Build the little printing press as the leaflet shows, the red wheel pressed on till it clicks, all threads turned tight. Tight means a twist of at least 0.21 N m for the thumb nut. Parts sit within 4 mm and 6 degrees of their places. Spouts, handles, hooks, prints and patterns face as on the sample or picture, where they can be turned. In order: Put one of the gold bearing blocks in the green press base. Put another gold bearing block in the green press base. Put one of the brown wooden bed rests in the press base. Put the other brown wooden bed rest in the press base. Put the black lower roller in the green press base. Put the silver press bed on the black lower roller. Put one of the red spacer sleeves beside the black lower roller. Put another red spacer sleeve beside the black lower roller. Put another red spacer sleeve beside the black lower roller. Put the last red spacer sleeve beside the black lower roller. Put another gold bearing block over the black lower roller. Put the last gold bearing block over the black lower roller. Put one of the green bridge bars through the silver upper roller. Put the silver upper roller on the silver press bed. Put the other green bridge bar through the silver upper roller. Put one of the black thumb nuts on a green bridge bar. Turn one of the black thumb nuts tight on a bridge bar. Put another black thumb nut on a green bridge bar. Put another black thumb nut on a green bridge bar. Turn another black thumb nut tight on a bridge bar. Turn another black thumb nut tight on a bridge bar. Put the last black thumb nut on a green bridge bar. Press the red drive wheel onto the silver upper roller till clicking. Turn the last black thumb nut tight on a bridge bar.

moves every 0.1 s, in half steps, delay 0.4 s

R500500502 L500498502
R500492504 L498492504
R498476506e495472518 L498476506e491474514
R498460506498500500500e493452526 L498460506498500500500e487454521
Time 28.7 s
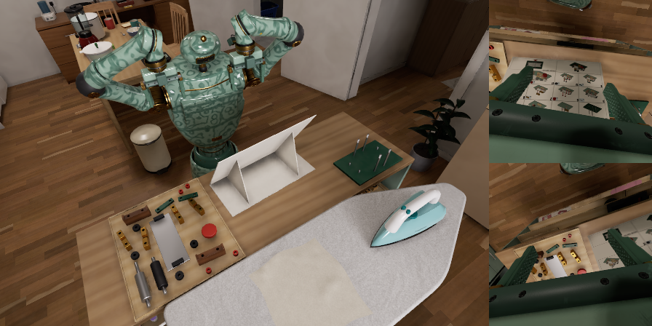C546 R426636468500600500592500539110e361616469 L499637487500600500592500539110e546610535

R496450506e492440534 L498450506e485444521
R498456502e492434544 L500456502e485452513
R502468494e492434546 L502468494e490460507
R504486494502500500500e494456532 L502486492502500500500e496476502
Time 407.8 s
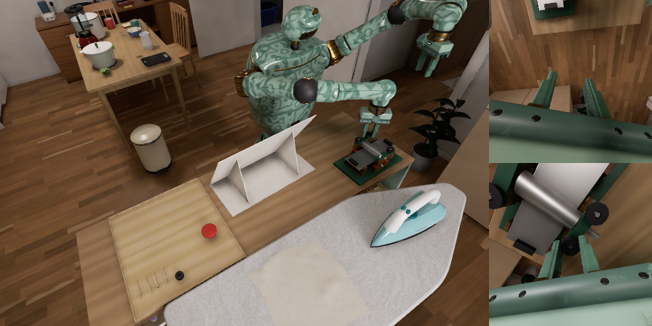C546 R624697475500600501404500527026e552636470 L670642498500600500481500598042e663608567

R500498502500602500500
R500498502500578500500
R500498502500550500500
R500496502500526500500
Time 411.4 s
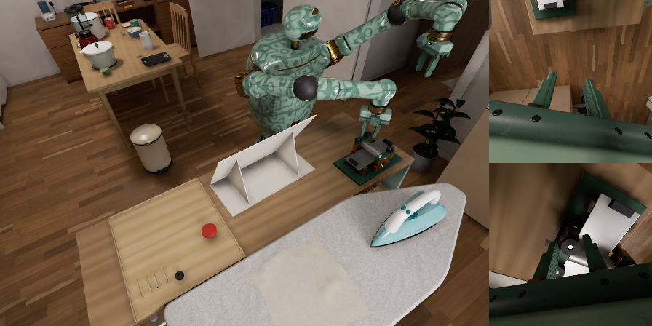C546 R624697475500600501596500473037e552633471 L670642498500600500481500598042e663608567

R500500502500422500500
R500500502500450500463
R498500502500486500500
R500500502500518500500
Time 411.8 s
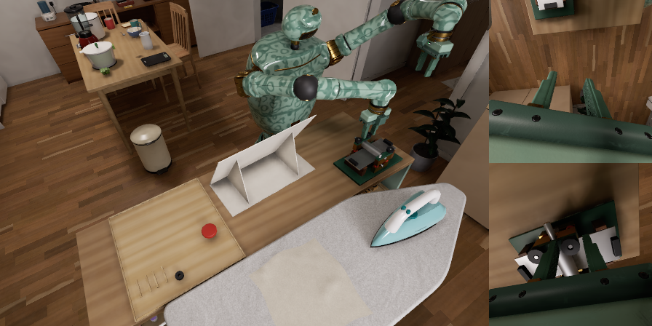C546 R624697475500600502582499557037e552633471 L670642498500600500481500598042e663608567

R500500502500560500500
R500500502500590500500
R500500502500604500500
R500500502500608500500
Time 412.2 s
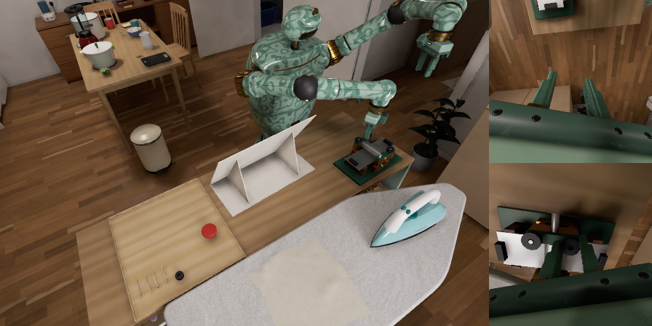C546 R624697475500600501562499578027e552633471 L670642498500600500481500598042e663608567

R500500502500608500500
R500500502500606500500
R500500502500606500500
R500500502500608502500
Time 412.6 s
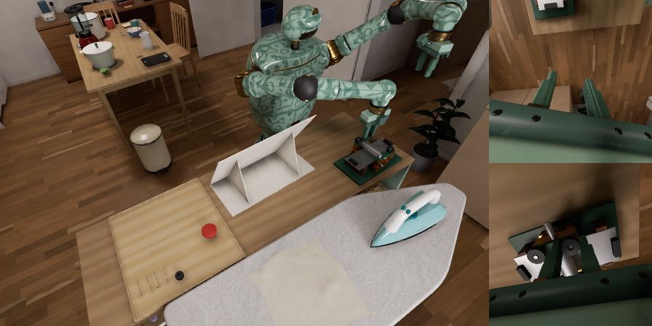C546 R624697475500600501597500522027e552633471 L670642498500600500481500598042e663608567

R500498502500608502500
R500498502500608502500
R500498502500608502500
R500498502500608500500
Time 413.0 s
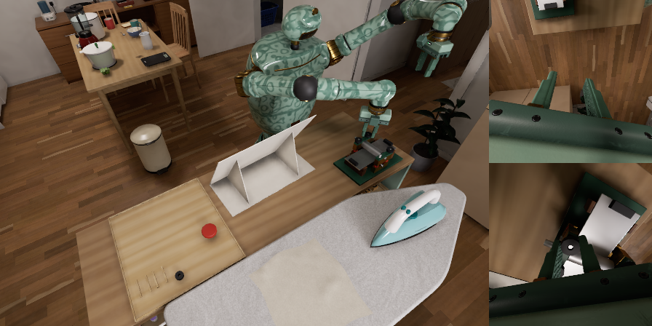C546 R624697475501600501590500456027e552633470 L670642498500600500481500598042e663608567

R500498502500606500500
R500498502500608500500
R500498502500606500500e498508496
R500498502500606500500
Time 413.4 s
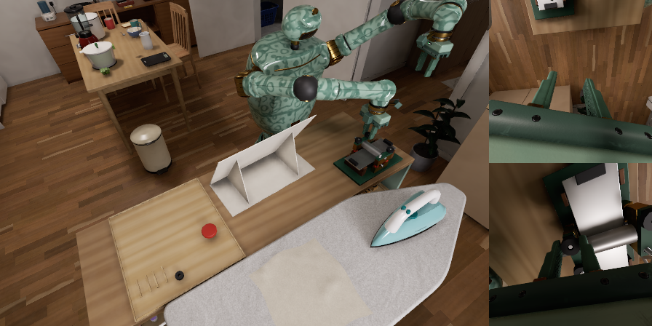C546 R624697475500600501531501405027e552634471 L670642498500600500481500598042e663608567

R500498502500608502500
R500498502500606502500
R500498502500606500500
R500498502500608500500
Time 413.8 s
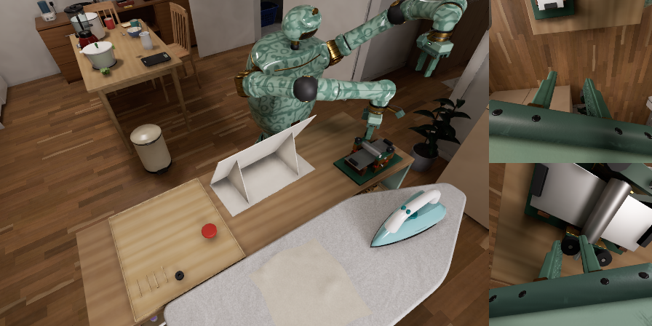C546 R624697475500600501455501411027e552634470 L670642498500600500481500598042e663608567

R500498502500608500500
R500498502500606500500
R500498502500606502500
R500498504500606502500
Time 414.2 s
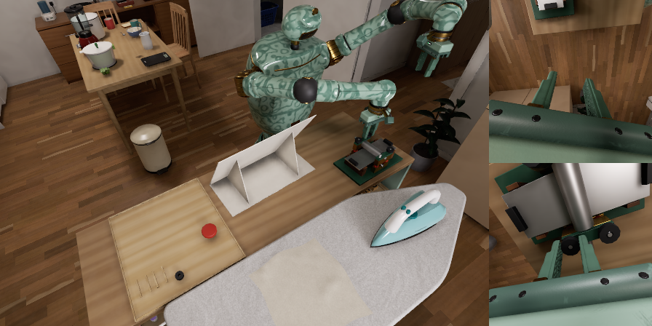C546 R624697475500600501402501478027e552635470 L670642498500600500481500598042e663608567

R500498504500608502500
R500498504500608500500
R500498502500608500500
R500498502500604500500
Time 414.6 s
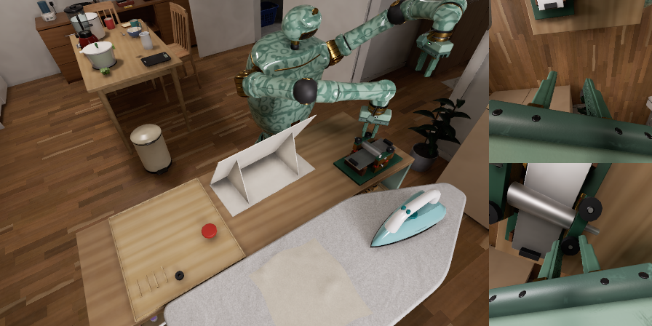C546 R624697475500600501411500545027e552636469 L670642498500600500481500598042e663608567

R500498502500578500500
R500498504500550500500
R500498504500524500500
hold
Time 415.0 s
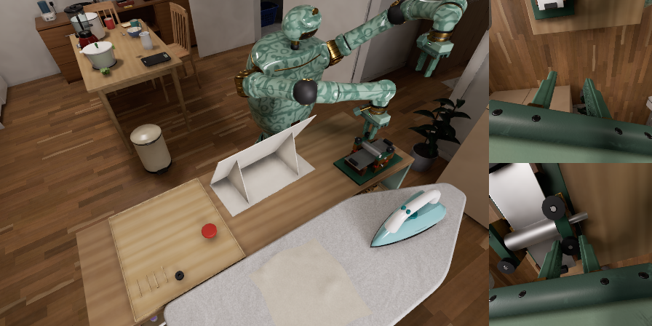C546 R624697475500600501470499595027e552637469 L670642498500600500481500598042e663608567

hold
R500498502500488500510
R500498502500470500500
R500498502500438500500
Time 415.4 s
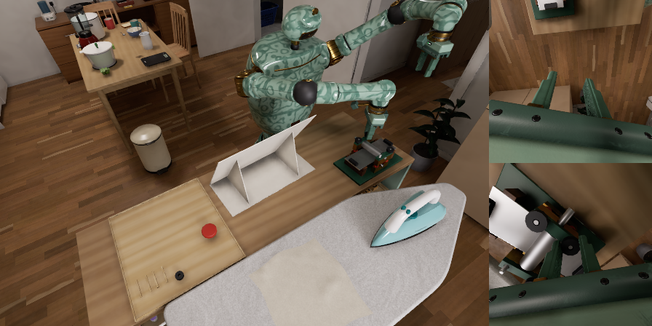C546 R624697475500600501511499599027e551637469 L670642498500600500481500598042e663608567

R498498502500410500500
R498498500500396500500
R500498500500394500500
R500498502500392500500
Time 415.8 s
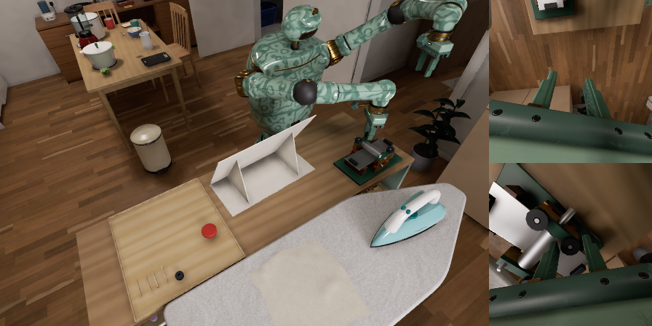C546 R624697475500600501497499600037e552637469 L670642498500600500481500598042e663608567

R500498500500394500500
R498500500500392500500
R498500500500394500500
R498498500500394500500
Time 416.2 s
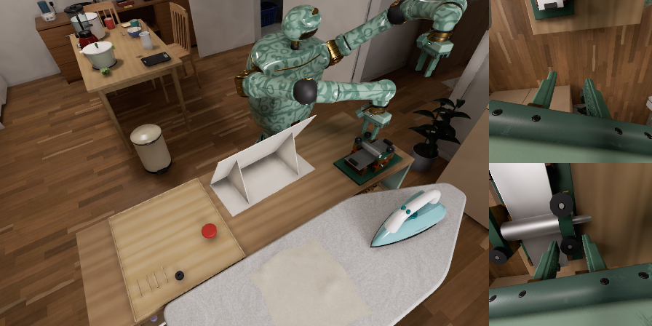C546 R624697475500600501436499577037e552636469 L670642498500600500481500598042e663608567

R500498500500392500500
R500498502500394500500
R500498502500394498500
R498500500500394498500
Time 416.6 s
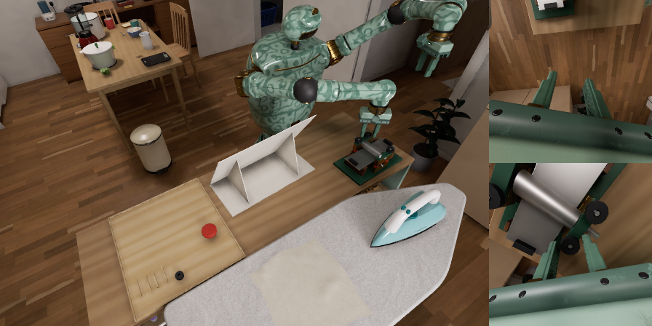C546 R624697475500600501400500509037e552635470 L670642498500600500481500598042e663608567

R498500500500392500500
R500498500500392500500
R500498502500392500500
R498498502500394500500
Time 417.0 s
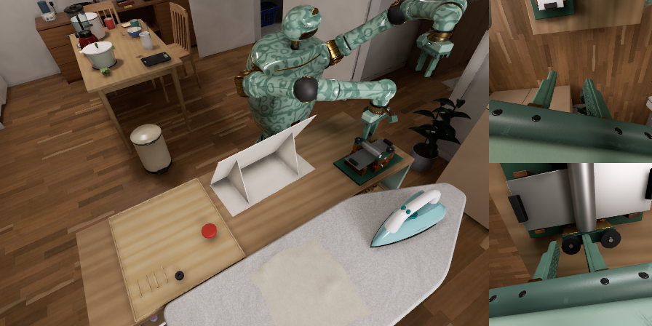C546 R624697475500600501423501436037e552634470 L670642498500600500481500598042e663608567

R498498502500394500500
R500498500500392500500
R500500500500392500500
R500500500502392500500
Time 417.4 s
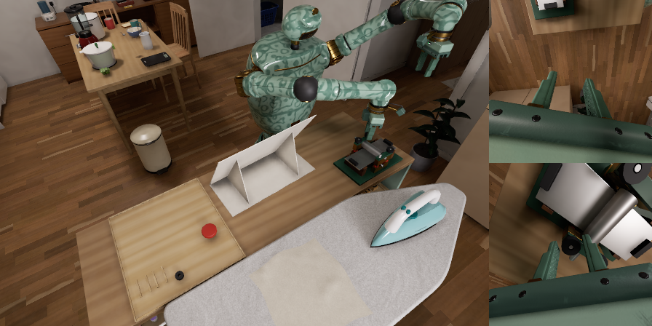C546 R624697475500600501492501400037e552634470 L670642498500600500481500598042e663608567

R498500502502394500500
R498498502500394500500
R500498500500392498500
R500498500500394498500
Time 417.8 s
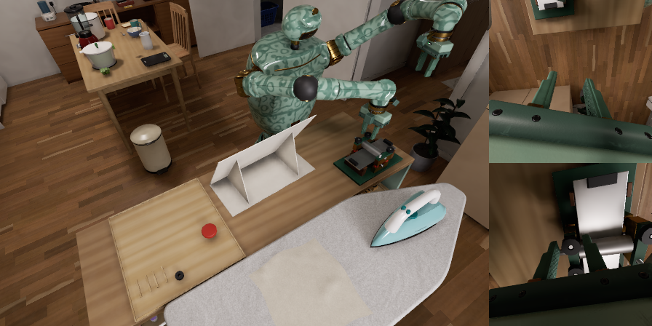C546 R624697475500600501565500424037e552634471 L670642498500600500481500598042e663608567

R500500500500394500500
R498500502500392500500
R498500502500396500500
R498500500500420500500
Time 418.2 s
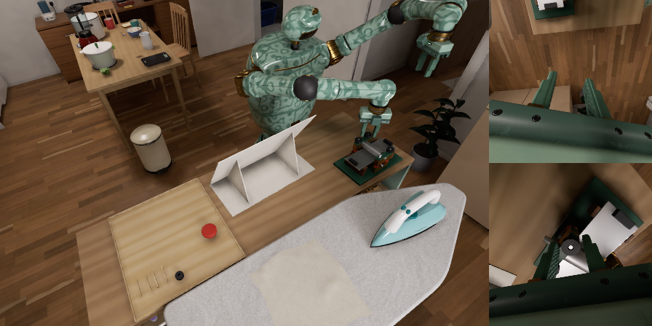C546 R624697475500600501600500492037e552633471 L670642498500600500481500598042e663608567

R500500500500452500463
R500500502500486500500
R500500502500520500500
R500500502500560500500
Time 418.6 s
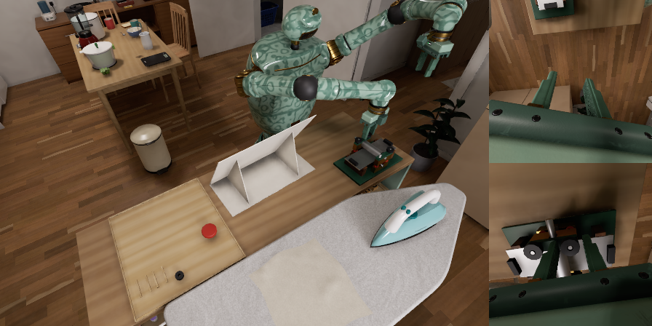C546 R624697475500600501576499564037e552633470 L670642498500600500481500598042e663608567

R500500502500590500500
R500498502500604500500
R500498502500608500500
R500498502500608500500
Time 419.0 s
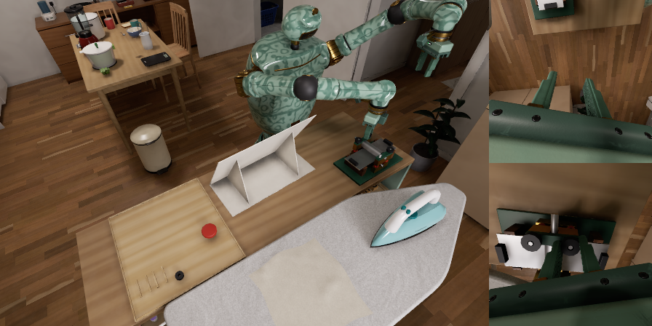C546 R624698475500600501570499571026e552633471 L670642498500600500481500598042e663608567

R500498502500606502500
R500498502500608502500
R500498502500606500500
R500498502500608500500
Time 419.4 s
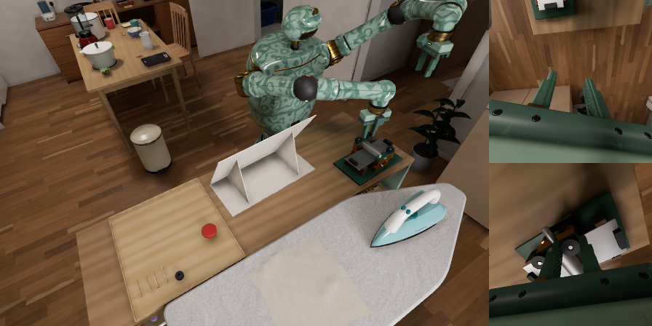C546 R624698475501600501599499512026e552633470 L670642498500600500481500598042e663608567

R500498502500606500500
R500498502500608500500
R500498502500608500500
R500498502500608500500
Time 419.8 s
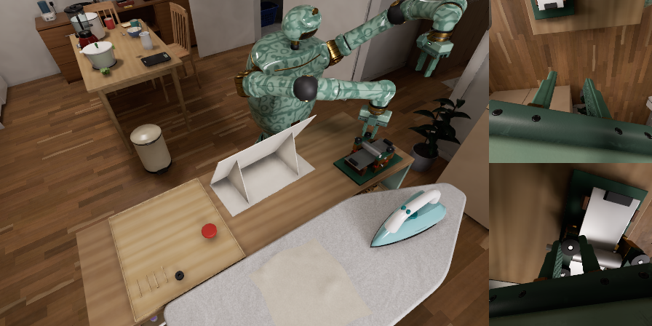C546 R624698475501600501579500439026e552634470 L670642498500600500481500598042e663608567

R500498502500606500500
R500498502500608500500
R500498502500606500500e500506498
R500498504500608500500
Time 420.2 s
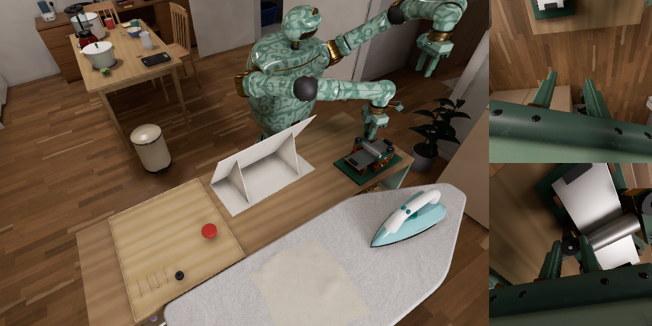C546 R624698475501600501512501401026e552634470 L670642498500600500481500598042e663608567

R500498504502606500500
R500498504502606500500
R500498504500608500500
R500498504500608500500
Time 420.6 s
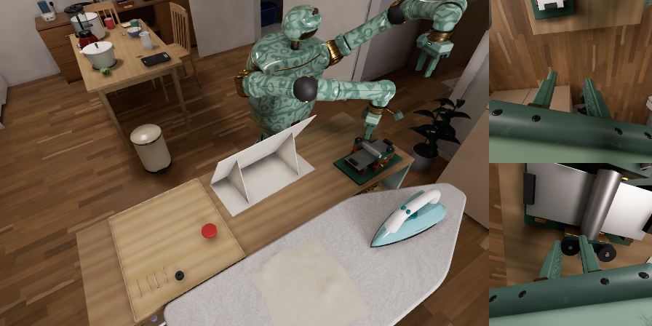C546 R624698475500600500438501421026e552634470 L670642498500600500481500598042e663608567

R500498504500608500500
R500498504500608500500
R500498504500608500500
R500498504500608500500
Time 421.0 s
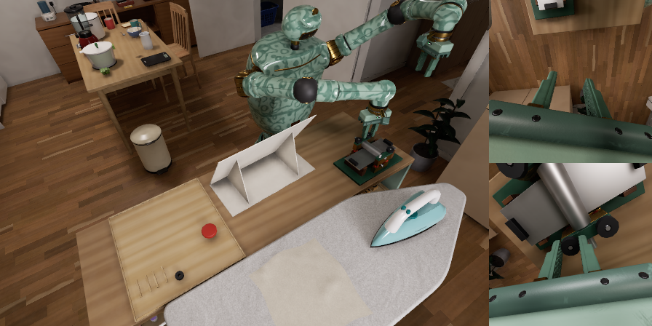C546 R624698475500600501401500488026e552635470 L670642498500600500481500598042e663608567

R500498504500606500500
R500498504500606500500
R500498504500602500500
R500498504500580500500
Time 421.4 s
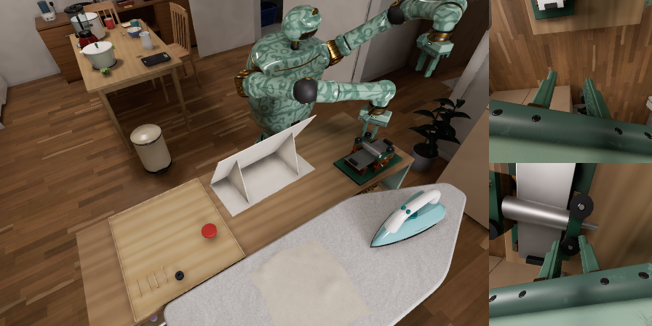C546 R624698475500600501422500562026e552636470 L670642498500600500481500598042e663608567

R500498504500552500500
R500498504500524500500
R500498504500508500500
hold
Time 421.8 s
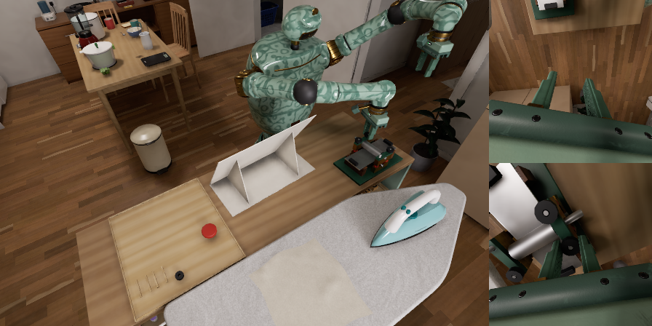C546 R624698475500600501487499599026e552636469 L670642498500600500481500598042e663608567

hold
R500498504500486500511
R500498504500470500500
R500498502500436500500
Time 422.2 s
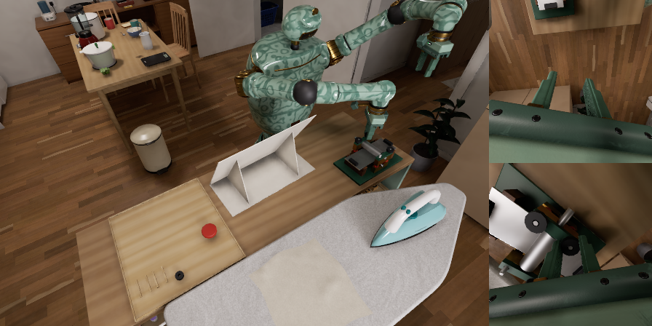C546 R624698475500600501512499599026e552637469 L670642498500600500481500598042e663608567

R500498500500406500500
R500498498500390500500
R498498500500386500500
R498498500500386498500
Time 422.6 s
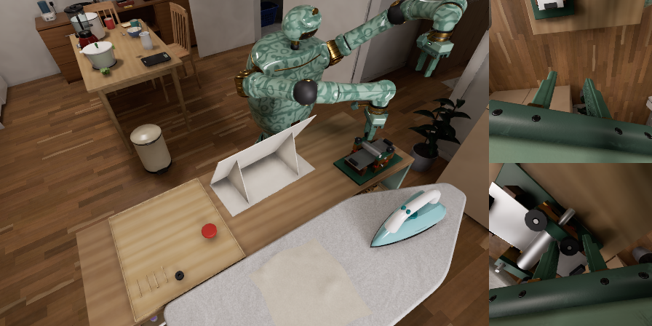C546 R624698476500600501502499600037e552637469 L670642498500600500481500598042e663608567

R498498500500386498500
R498498500500386500500
R500500502500388500500
R500500502500386500500
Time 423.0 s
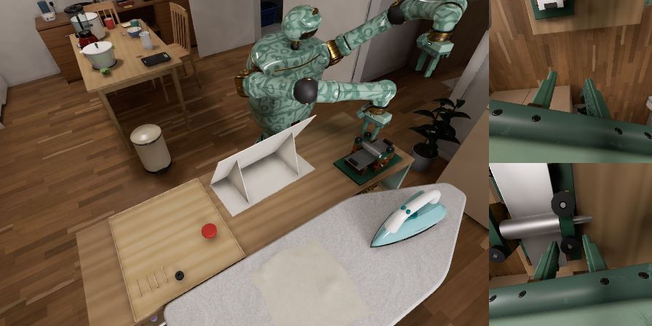C546 R624698475500600501426499567037e552636470 L670642498500600500481500598042e663608567

R500498500500386498500
R500498500500386498500
R498498500500388500500
R498498502500386500500
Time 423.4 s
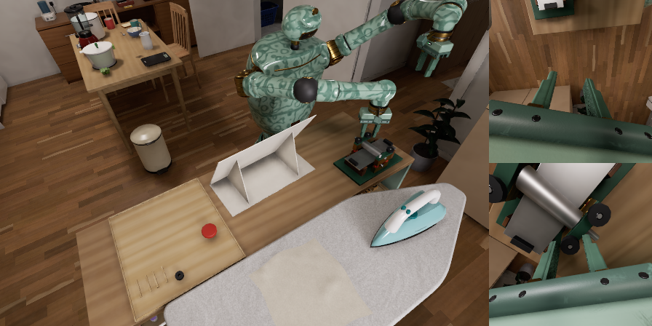C546 R624698475500600501400500491037e552635470 L670642498500600500481500598042e663608567

R500498500500388498500
R500500500500388498500
R498500500500388500500
R500498502500386500500
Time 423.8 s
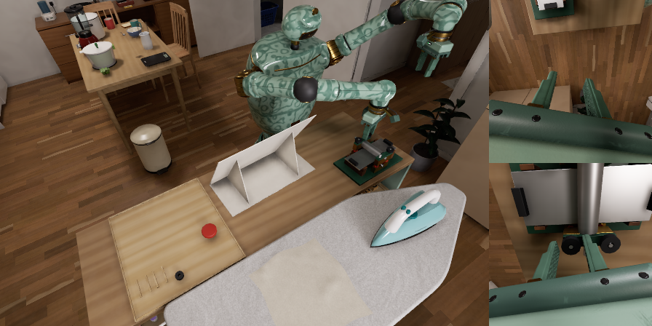C546 R624698475500600501432501426037e552634470 L670642498500600500481500598042e663608567

R500498502500386500500
R500498502500386498500
R498500500500386498500
R498500500500388500500
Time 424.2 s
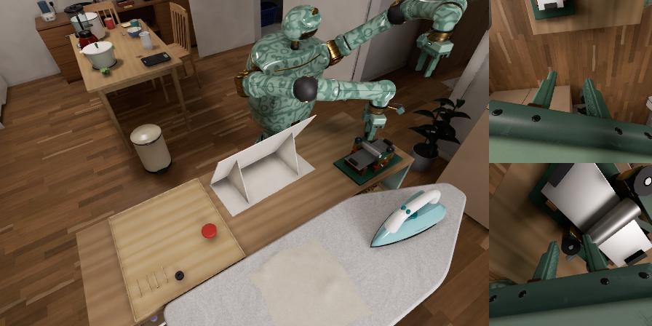C546 R624698475500600501519501402037e552634470 L670642498500600500481500598042e663608567

R498500500500386500500
R500498502500388500500
R500498502500394500500
R500500502500418500500
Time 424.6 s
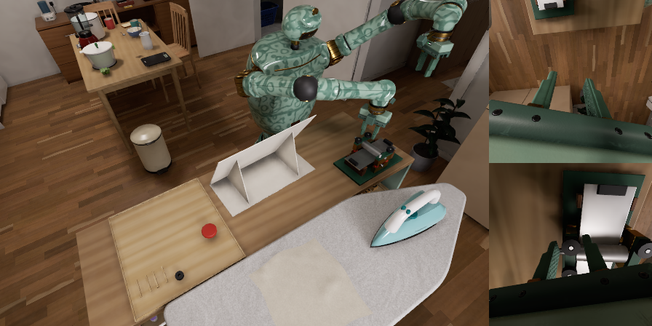C546 R624698475501600501579500439037e552634470 L670642498500600500481500598042e663608567

R498500500500450500463
R498500500500486500500
R500500502500518500500
R500500502500560500500
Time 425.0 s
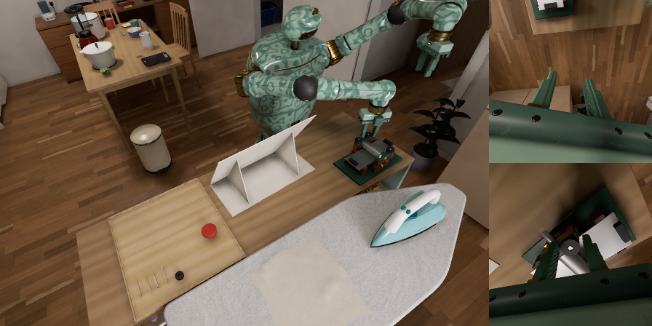C546 R624698475500600501599499516037e552633471 L670642498500600500481500598042e663608567

R500500502500592500500
R500500502500608500500
R500500502500610500500
R500500502500610500500
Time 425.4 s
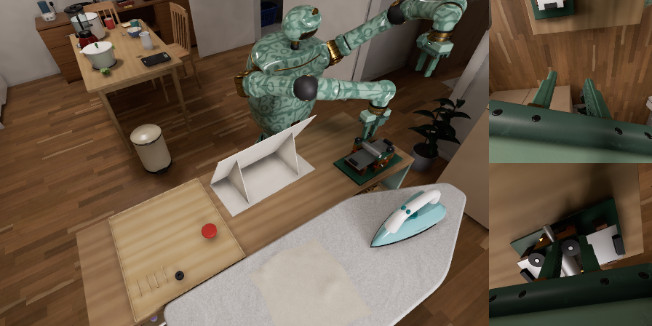C546 R624698475500600501595500531026e552633471 L670642498500600500481500598042e663608567

R500500502500608500500
R498500502500610500500
R498500502500610500500
R498498502500610502500
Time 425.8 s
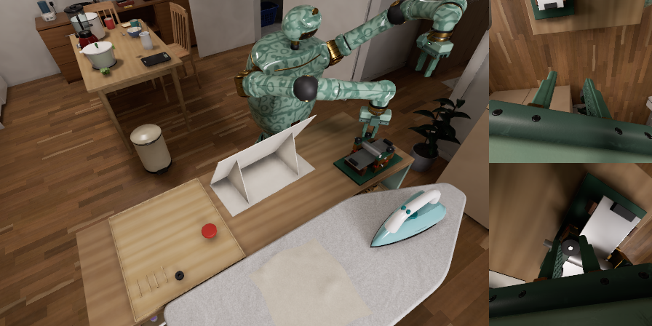C546 R624698475500600501591500459026e552634470 L670642498500600500481500598042e663608567

R498498502500612502500
R498498502500612500500
R498498504500610500500
R498498504500610500500e500508496
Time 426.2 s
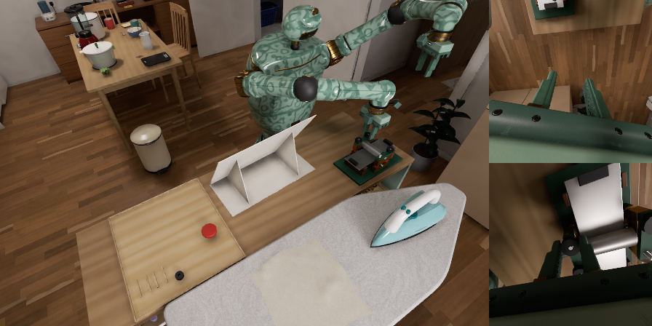C546 R624698475501600501535501406026e552634470 L670642498500600500481500598042e663608567

R498498504500610500500
R498498504500610500500
R498498504500610500500
R500498504500610500500
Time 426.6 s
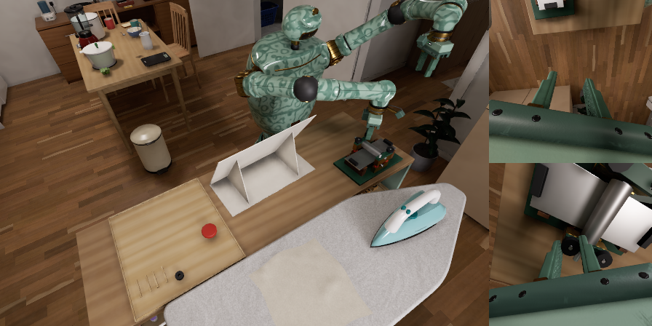C546 R624698475500600501455501411026e552634470 L670642498500600500481500598042e663608567

R500498504502606500500
R500498504502586500500
R500498504500564502500
R500498504500552500500
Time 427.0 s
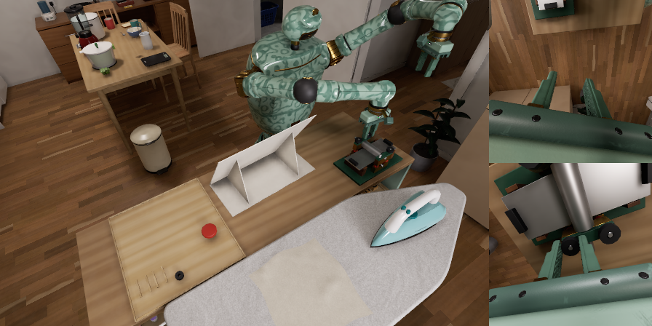C546 R624698475501600501404501471026e552635469 L670642498500600500481500598042e663608567

R500498504500550500500
R500498504502550500500
R500498504502550500500
R500498504500550500500
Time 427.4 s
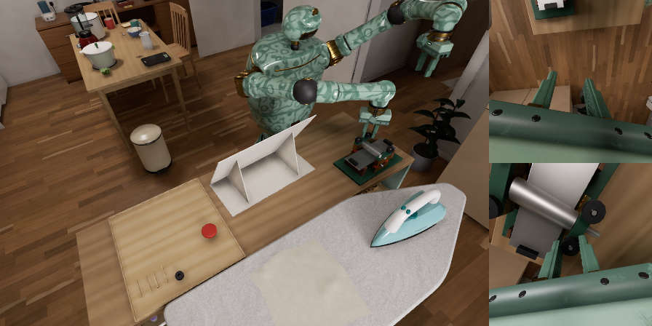C546 R624698475500600501406500533026e552636469 L670642498500600500481500598042e663608567

R500498504500550500500
R500498504500550500500
R500498504500548500500
R500498502502538500500
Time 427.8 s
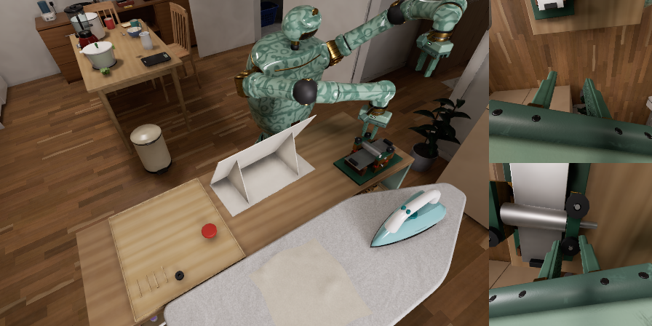C546 R624698475500600501427500569026e551636469 L670642498500600500481500598042e663608567

R498498502502524500500
R498498502500518500500
R498498502500518502500
R498498502500518502500
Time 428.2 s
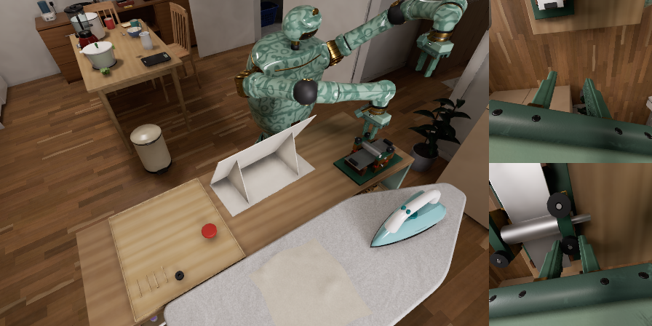C546 R625698475500600501453500588025e552637469 L670642498500600500481500598042e663608567

R498498502500518500500
R498498502500518500500
R498498502500498500500
hold
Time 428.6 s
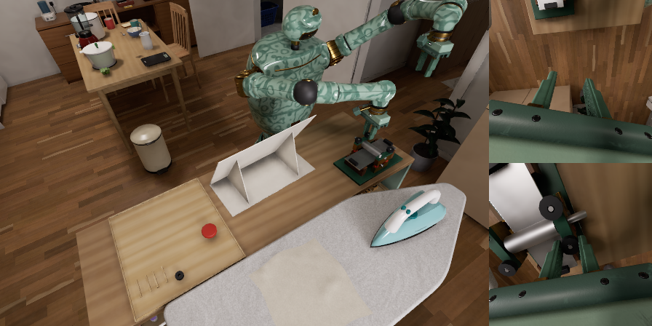C546 R625698475500600501468499595025e552637469 L670642498500600500481500598042e663608567

hold
hold
hold
R498498502500504500500
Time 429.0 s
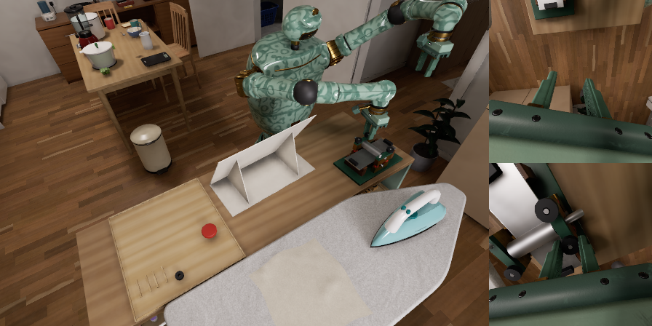C546 R625698475500600501474499597025e552637469 L670642498500600500481500598042e663608567

R498498502500508500500
R498498502500508500500
hold
hold
R498498502500502500513
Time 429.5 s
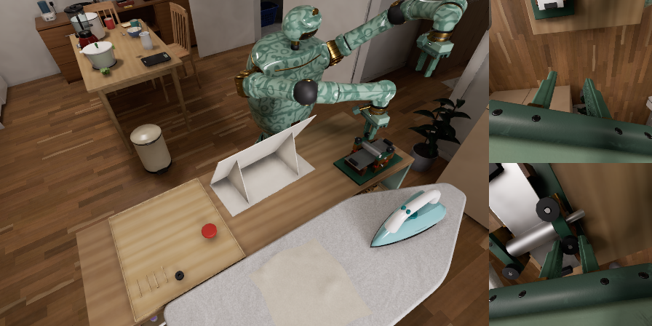C546 R625698475500600501473499596025e552637469 L670642498500600500481500598042e663608567

hold
hold
hold
R500496500
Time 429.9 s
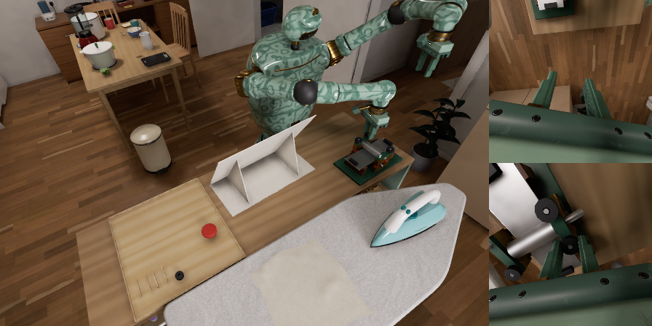C546 R625698475500600501475499597025e552637469 L670642498500600500481500598042e663608567

R500484500
R500464500
R500434500
R494410498500498500500
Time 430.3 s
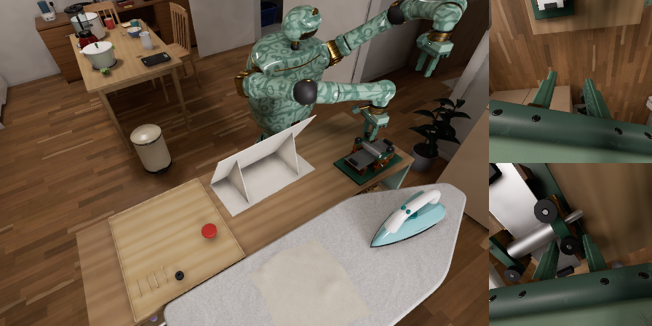C546 R624698475500600501476499597038e552637469 L670642498500600500481500598042e663608567

R473406489500496500500
R451412477500494500530
R434424468500494500500
R424432466500496502500
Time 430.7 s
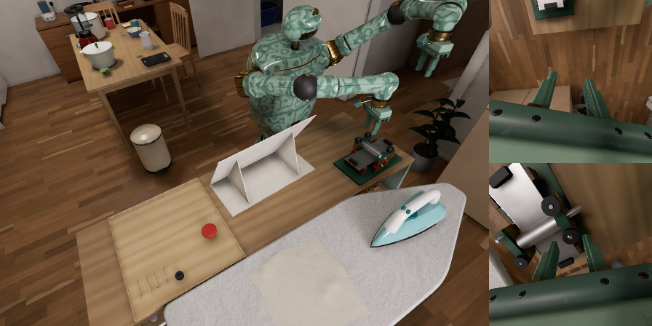C546 R625688475500600501476499597038e552633471 L670642498500600500481500598042e663608567

R416436463500496502500
R414440461500494502500
R414444459
R412444459500496502500
